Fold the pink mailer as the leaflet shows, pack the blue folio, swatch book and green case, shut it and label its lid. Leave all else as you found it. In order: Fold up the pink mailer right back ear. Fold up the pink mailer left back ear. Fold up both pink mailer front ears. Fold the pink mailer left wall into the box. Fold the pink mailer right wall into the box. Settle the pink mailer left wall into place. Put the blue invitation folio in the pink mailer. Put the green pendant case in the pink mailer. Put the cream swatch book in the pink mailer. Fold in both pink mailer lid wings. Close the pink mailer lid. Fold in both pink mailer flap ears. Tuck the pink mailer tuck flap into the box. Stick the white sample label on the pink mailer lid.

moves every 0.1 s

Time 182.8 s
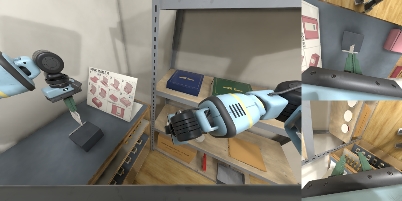C541 R525609316502587549515548414040e599547298 L409587328497599488452488413000e368538272 E500541

B498499518
B497499524
B497498531
B497497538
B496497544
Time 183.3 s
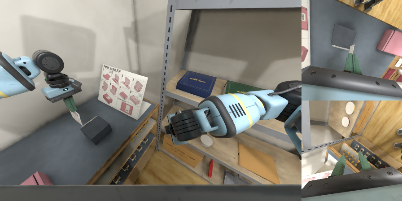C541 R525609316502587549515548414040e600547297 L409587328497599488452488413000e369538274 E500541

B495497549
B495497554
B494497560
B494496564
B494496568
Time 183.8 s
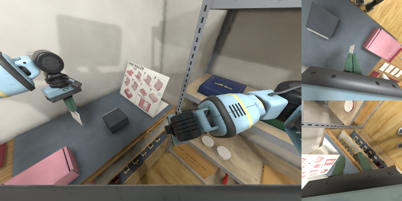C541 R525609316503587549515548414040e601547296 L409587328497599488452488413000e369539276 E500541

B493495572
B493495576
B493495579
B493495581
B492495584
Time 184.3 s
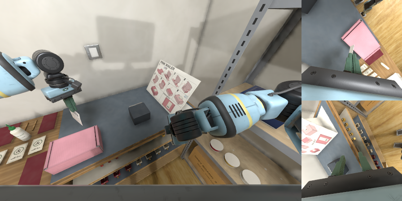C541 R525609316502587549515548414040e601547295 L409587328497599488452488413000e370538276 E500541

B492495585
B492494585
B492494585
B492495585
B492495584
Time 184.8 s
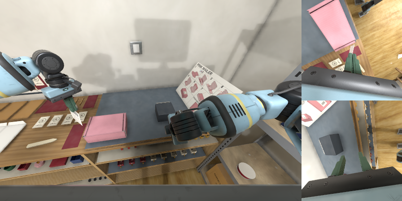C541 R525609316502587549515548414040e601547296 L409587328497599488452488413000e369539277 E500541

B492495583
B493495580
B493495578
B493495576
B493495572
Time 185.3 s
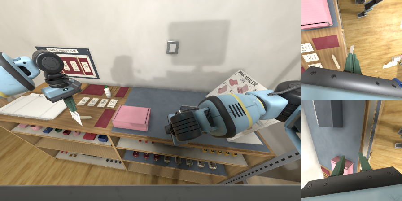C541 R525609316502587549515548414040e601547296 L409587328497599488452488413000e369539276 E500541

B493496568
B494496563
B495496559
B495497554
B495497548
